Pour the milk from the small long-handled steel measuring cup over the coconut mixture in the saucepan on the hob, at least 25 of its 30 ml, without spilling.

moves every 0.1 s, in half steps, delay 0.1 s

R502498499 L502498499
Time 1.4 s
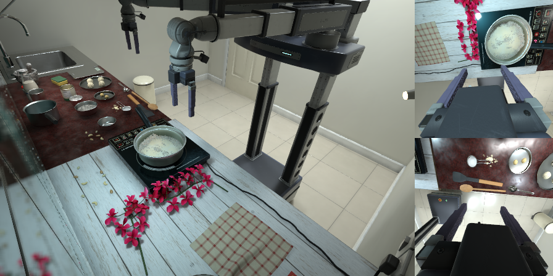C537 R404598569500600500433500575080e429535569 L484597417500600500433500575080e505535430

L505498496
R500498496 L508498493
R500498489499504503500 L526498479499496503500
R499496479497508503500 L548498463497492503500
R496496467494512507500 L578498441495486504500
R493496458493516509500 L602498425495482504500
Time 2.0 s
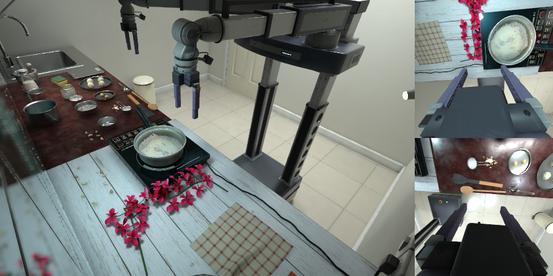C537 R403598566499600499436500577080e430535567 L490597411499600499431500572080e514535425

R491496452493518511500 L621498418494480507500
R488494451493520511500 L630496419494480507500
R487494454493520511500 L635496426491478505500
R488494456493520511500 L636496434491478505500
R486494458493520511500 L637496443491478505500
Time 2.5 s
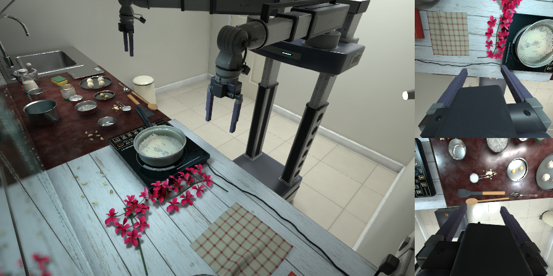C537 R400597554489599494450500586080e432535559 L521597392494600493419500558080e545535414

R487494460493520511500 L637496449491478504500
R485494461493520511500 L636496458491478504500
R486492463494520513500 L639496465491478504500
R486492467494518513500 L637496472491480504500
R488490468496518512500 L635494479492480501500
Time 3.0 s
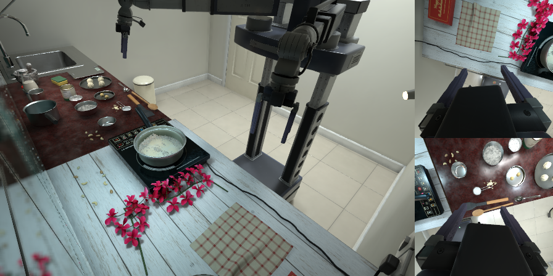C537 R396596544478597492466500594080e435535552 L555597380492598484409499542080e576535412

R486490469496520512500 L634494486490478502500
R487490471497520514497 L632494493490478502500
R486488473497520514500 L632494500490478502500
R488488479499520513500 L629494507492478501500
R489488481498520511500 L623494514492478501500
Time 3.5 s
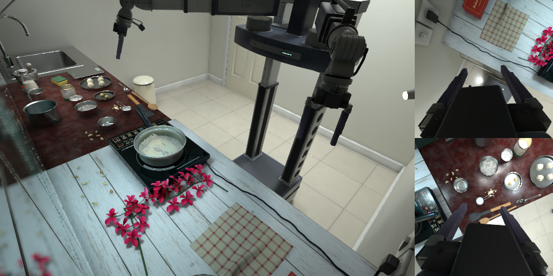C537 R392594537466594494482500598080e439535545 L589595378493597475403499525080e603535418

R489488483498518511500 L616492519492480501500
R491488486498516511500 L601492520491482499500
R494490489499512509500 L580494519493484498500
R497494493500508506500 L552496515496490500500
R497496497501506504500 L529498508497494499500
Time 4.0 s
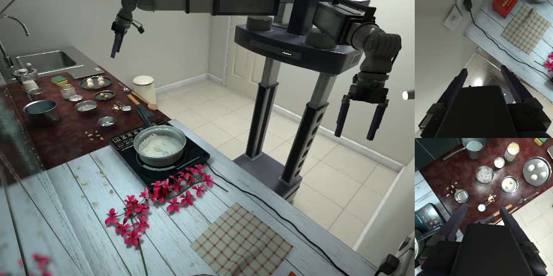C537 R390591533457590498496500600077e441535540 L614594382497595468400500509080e619535427

L512498504
hold
R500500500
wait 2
L500500500
R500504500 L500504500
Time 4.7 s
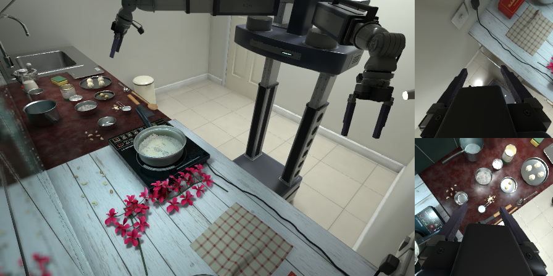C537 R390591533456590500498500600077e442535539 L617594383498595467400500507080e620535428

R500512500e500514500 L500512500e502514499
R500522500e500524500 L500522500e503524501
R500530500e501532502 L500530500e503532501
R500540500e498538501 L500540500e502538499
R500548500e498546501 L500548500e501546497
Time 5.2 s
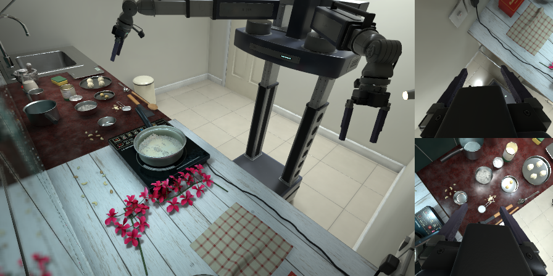C537 R390597533456590499498500600077e442541539 L617600383498595468400500507080e620541428

R500556500e494548500 L500556500e500548496
R500558500e492548501 L500558500e502548493
R500558500e494548500 L500558500498500501500e500548496
R502556499e496546501 L500558500e501546497
R502556499e500548500 L500556500e502548499
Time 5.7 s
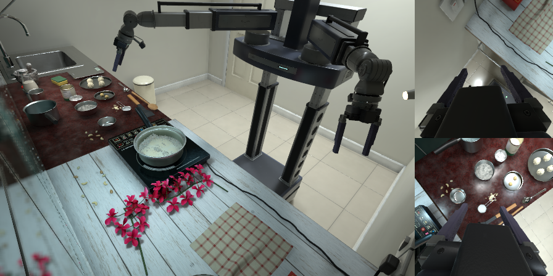C537 R390610533458591499498500600077e441554539 L617613383498595469400500507080e620554427

R500554500e500546500 L502556499e500546500
R500558500e498548501 L500558500e501548497
R500558500e498548501 L500558500e499548498
R500556500e498548501 L501558502e499548498
R500556500e499548503 L501558502e499548498
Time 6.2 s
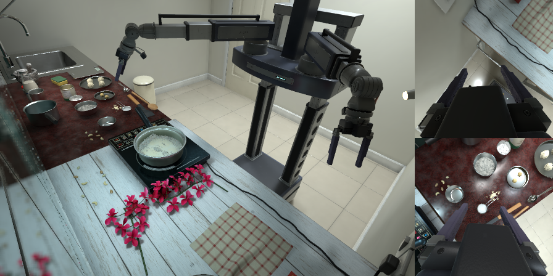C537 R390624533458591500498500600077e440566539 L617627383498595469400500507080e620566427

R500556500e499546503 L500558500e499546498
R500556500e499548503 L500558500e499548498
R500556500500500504500e501548502 L500558500e499548498
R500556500e501548502 L500558500e500548500
R500554500e501548502 L500556500e500548500
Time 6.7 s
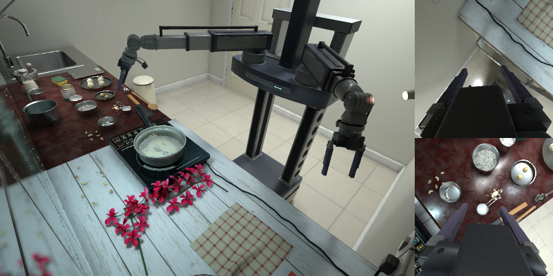C537 R390635533458591499498500600077e440579539 L617638383498595469400500507080e620579427

R500556500e500548500 L500556500e499548498
R503556501e500548500 L500558500e499548498
R502556499e500548500 L500556500e501548497
R500556500e500548500 L500558500e501548497
R500554500e498548501 L500556500e500548500
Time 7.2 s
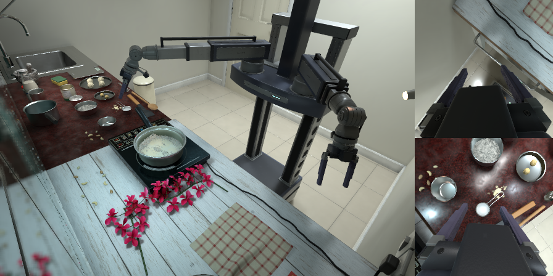C537 R390649533458591499498500600077e441591539 L617652383498595469400500507080e620591428

R500556500e498548501 L500558500e501548497
R500554500e500548500 L502556499e500548500
R500548500e503548501 L502550499e501548502
R500540500e509544501 L500542500e501544508
R500526500e506532500 L501528502e500532506
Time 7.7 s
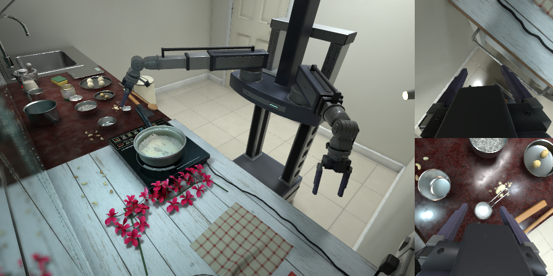C537 R390660533457590499498500600077e441603539 L617663383498595468400500507080e620603428

R500514500e503516501 L501514502e501516502
hold
hold
hold
R500500500 L500500500
R500512500e500514500 L500512500e499514498
